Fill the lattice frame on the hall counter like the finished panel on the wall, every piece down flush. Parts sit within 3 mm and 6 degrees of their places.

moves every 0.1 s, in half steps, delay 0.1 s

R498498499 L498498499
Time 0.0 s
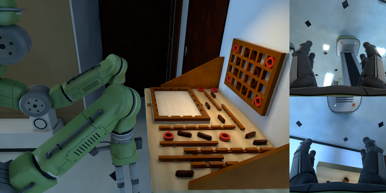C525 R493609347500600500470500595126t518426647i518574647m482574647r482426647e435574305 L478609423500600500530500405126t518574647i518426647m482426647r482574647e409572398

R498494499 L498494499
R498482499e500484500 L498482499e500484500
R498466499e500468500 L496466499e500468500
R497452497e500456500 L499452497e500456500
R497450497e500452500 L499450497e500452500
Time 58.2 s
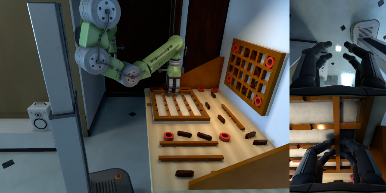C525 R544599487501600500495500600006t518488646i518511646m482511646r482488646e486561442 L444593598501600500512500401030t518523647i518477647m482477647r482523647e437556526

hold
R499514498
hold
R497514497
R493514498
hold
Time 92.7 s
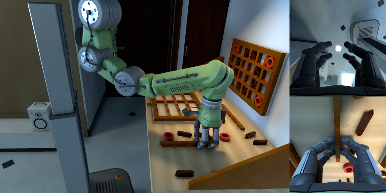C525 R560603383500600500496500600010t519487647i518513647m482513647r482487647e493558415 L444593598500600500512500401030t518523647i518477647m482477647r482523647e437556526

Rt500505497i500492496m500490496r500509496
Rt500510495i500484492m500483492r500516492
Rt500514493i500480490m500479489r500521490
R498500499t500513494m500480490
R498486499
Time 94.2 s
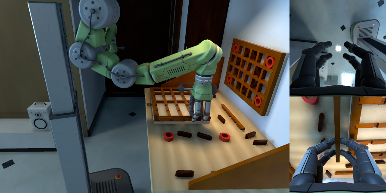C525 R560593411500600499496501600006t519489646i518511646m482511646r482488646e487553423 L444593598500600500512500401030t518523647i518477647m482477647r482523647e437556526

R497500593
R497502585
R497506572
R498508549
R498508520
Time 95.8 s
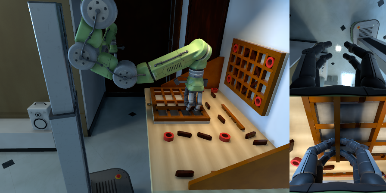C525 R559596435500600500495500600006t519489646i518511646m482511646r482488646e486556429 L444593598500600500512500401030t518523647i518477647m482477647r482523647e437556526

R499512498
R499508498
R498506499
R496506499
R496508499
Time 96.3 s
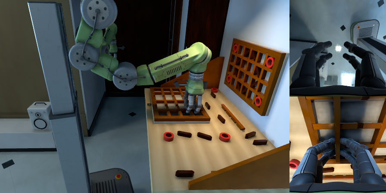C525 R560599435500600500495500600006t519489646i518511646m482511646r482488646e486558429 L444593598500600500512500401030t518523647i518477647m482477647r482523647e437556526

R498510499
hold
R498502499
hold
hold
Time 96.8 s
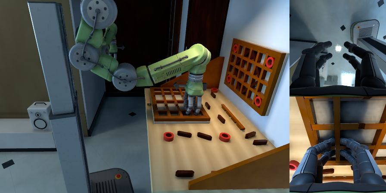C525 R560600435500600500495500600006t519489646i518511646m482511646r482488646e486559429 L444593598500600500512500401030t518523647i518477647m482477647r482523647e437556526

Rt500507497i500491496m500490496r500510496
R498500499t500499500i500499500m500499500r500501500
Ri500501500m500501500r500499500
Rt500498500i500501500m500501500r500499500
Rt500498500i500502500m500502500r500498500
Rt500498500i500502500m500503500r500497500
Rt500491500i500509500m500511500r500490500
Rt500485500i500512500m500516500r500485500
Rt500485500m500517500r500484500
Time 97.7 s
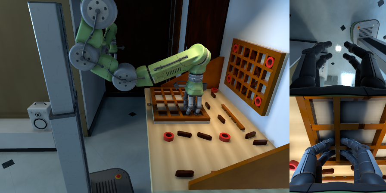C525 R559600435500600500495500600015t519484646i518516646m482515646r482484646e486559429 L444593598500600500512500401030t518523647i518477647m482477647r482523647e437556526

Rt500488500m500514500r500487500
Rt500497500r500491500
Rt500503500r500495500
Rt500505500m500502500r500498500
Rt500501500i500497500r500499500
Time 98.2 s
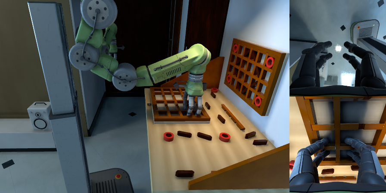C525 R559600435500600500495500600040t519470646i518526646m482533646r482469646e486559429 L444593598500600500512500401030t518523647i518477647m482477647r482523647e437556526

R499496498t500502499i500494499m500496499r500503500
R499484498t500498500i500499500m500498500r500501500
R500470500500498500500t500493500i500510500m500503500r500496500
R507470502500490500500t500489501i500517501m500508501r500491501
R516478504500480500500
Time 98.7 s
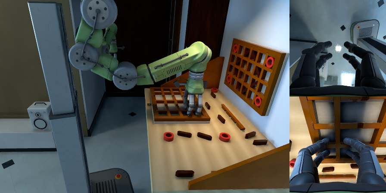C525 R560598435500600500495500600035t519472646i518523646m482531646r482470646e486557429 L444593598500600500512500401030t518523647i518477647m482477647r482523647e437556526

R523484506500472500500t500495500
R529486506500466500500
R531490507500464500500
R531494507502464499500
R529496506502464499500
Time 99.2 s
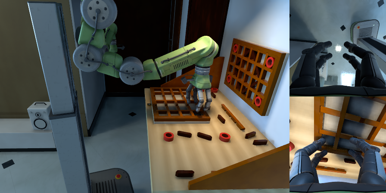C525 R567593437499600500468500595061t519461646i518539647m482539647r482461647e493552430 L444593598500600500512500401030t518523647i518477647m482477647r482523647e437556526

R529498506499464498500
R529498506499464498500
R530498508502464499500
R531498507500464500500
R531498507499464498500
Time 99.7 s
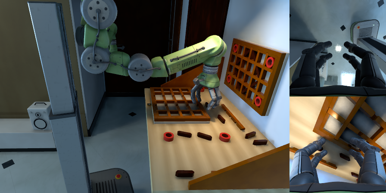C525 R575593439499600500438499578061t519461646i518539647m482539647r482461647e502549431 L444593598500600500512500401030t518523647i518477647m482477647r482523647e437556526

R531498505501462498500
R529500506501464498500
R529498506499464498500
R530498508499464498500
R530498508502464499500
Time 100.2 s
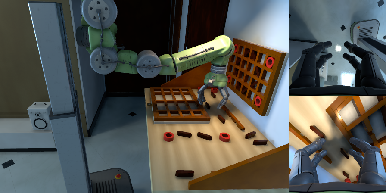C525 R584593441500600500415500552061t519461646i518539647m482539647r482461647e509545432 L444593598500600500512500401030t518523647i518477647m482477647r482523647e437556526

R530498508502464499500
R531500505499464498500
R531500505499464498500
R530500508501464498500
R529502506501464498500
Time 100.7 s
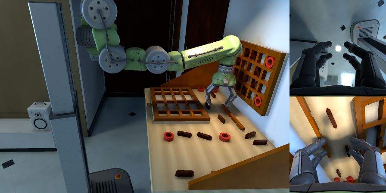C525 R593593443499600500402499520061t519461646i518539647m482539647r482461647e518541433 L444593598500600500512500401030t518523647i518477647m482477647r482523647e437556526

R525504505499470498500
R518502505500478500500
R507504502500488500500
R501504498
R498502499
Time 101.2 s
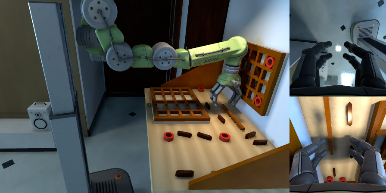C525 R599594445499600500400499496061t519461646i518539647m482539647r482461647e524538435 L444593598500600500512500401030t518523647i518477647m482477647r482523647e437556526

hold
hold
R498502499
R498516499
R498532501
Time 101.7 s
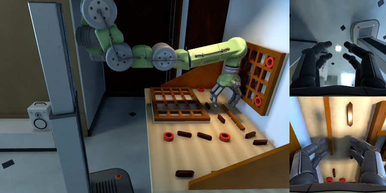C525 R599595445500600500400500496061t519461646i518539647m482539647r482461647e523539435 L444593598500600500512500401030t518523647i518477647m482477647r482523647e437556526

R498538501
R498532499
R498520499
hold
hold
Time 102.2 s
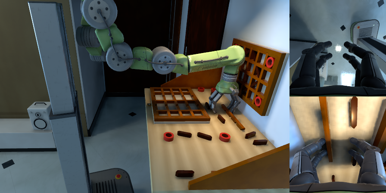C525 R599603445500600500400500496061t519461646i518539647m482539647r482461647e523542435 L444593598500600500512500401030t518523647i518477647m482477647r482523647e437556526

R498498499t500503500i500497500m500497500r500503500 L498498499
Rt500508500i500492500m500492500r500509500
Rt500512500i500488500m500488500r500512500
Rt500512500i500488500m500488500r500512500
Rt500512500i500488500m500488500r500512500
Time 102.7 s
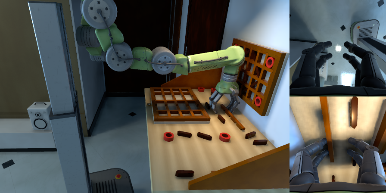C525 R599603445500600500400500496048t519468647i518533647m482533647r482468647e523543435 L444593598500600500512500401030t518523647i518477647m482477647r482523647e437556526

Rt500501499i500497499m500497499r500503499
Rt500506499i500491498m500491498r500509498
Rt500511497i500484495m500484495r500516495
Rt500501501i500499501m500499501r500501501
Rt500501501i500500502m500500502r500500502
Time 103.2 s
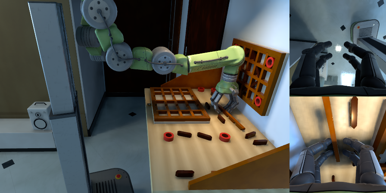C525 R599603445500600500400500496021t519481645i518518645m482518645r482482645e523543435 L444593598500600500512500401030t518523647i518477647m482477647r482523647e437556526

Rt500502500i500498500m500498500r500502500
Rt500501501i500500501m500500501r500499501
Rt500503499i500495498m500495498r500505498
Rt500499501i500503501m500503501r500497501
hold
hold
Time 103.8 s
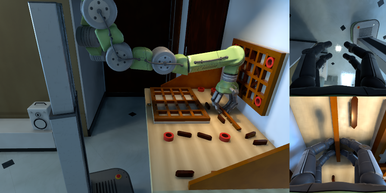C525 R599603445500600500400500496015t519483646i518515646m482515645r482485645e523543435 L444593598500600500512500401030t518523647i518477647m482477647r482523647e437556526

Rt500499500
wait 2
Rt500505500i500495500m500496500r500504500
hold
Rt500505500m500495500r500505500
Rt500505500i500495500m500495500r500505500
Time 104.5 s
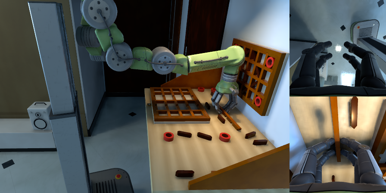C525 R599603445500600500400500496012t519486647i518514647m482515646r482485646e523543435 L444593598500600500512500401030t518523647i518477647m482477647r482523647e437556526

Rt500503500i500495500m500495500r500505500
Rt500500499i500499500m500499500r500505500
Rt500504498i500494498m500495498r500505498
Rt500510496i500487494m500487494r500512494
Rt500515494i500480491m500480491r500518491
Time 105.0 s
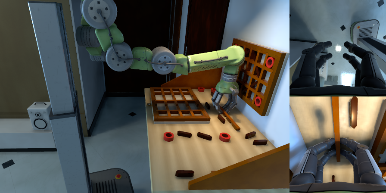C525 R599603445500600500400500496009t519488646i518512647m482513647r482488647e523543435 L444593598500600500512500401030t518523647i518477647m482477647r482523647e437556526

Ri500480490m500480490r500518491
R498484499
R498462499m500481491
R494454500499504498500
R485464500500512500500
